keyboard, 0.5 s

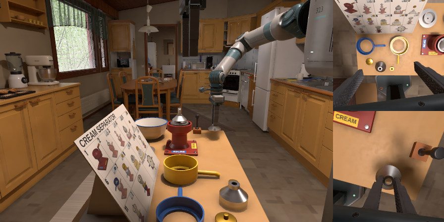R 270 364 1178, 0 100 0, -5 0 100, 27. L 69 -14 681, 0 100 0, -6 0 100, 128. Base. Camera 449, 0 24 97, 100 1 0

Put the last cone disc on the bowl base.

R> a66 r84 s45 x26
